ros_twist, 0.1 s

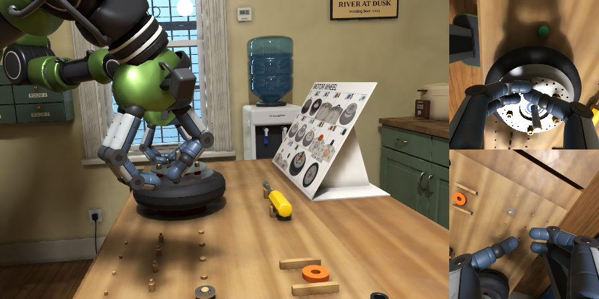R 444 -382 169, 0 0 -100, -85 -52 0, 16, tips 0 -17 130, 12 16 131, -12 16 131. L 421 27 107, 0 0 -100, 100 7 0, 0, tips 0 7 126, 12 0 126, -12 -11 130. Base. Camera 486 -800 284, 7 98 -18, 100 -8 -4

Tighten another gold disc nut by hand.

right_twist: {linear: {x: 0.000, y: 0.000, z: 0.000}, angular: {x: 0.00, y: 0.00, z: 0.00}}
right_gripper: {position: 0.016}
right_thumb: {thumb_x: 0.000, thumb_y: 0.000, thumb_z: 0.000}
right_index: {index_x: 0.000, index_y: 0.000, index_z: 0.000}
right_middle: {middle_x: 0.000, middle_y: 0.000, middle_z: 0.000}
left_twist: {linear: {x: 0.000, y: -0.004, z: 0.021}, angular: {x: 0.00, y: 0.00, z: 0.00}}
left_gripper: {position: 0.000}
left_thumb: {thumb_x: 0.000, thumb_y: 0.127, thumb_z: 0.058}
left_index: {index_x: 0.000, index_y: -0.029, index_z: 0.034}
left_middle: {middle_x: 0.000, middle_y: -0.169, middle_z: 0.119}
cmd_vel: {linear: {x: 0.000, y: 0.000}, angular: {z: 0.00}}
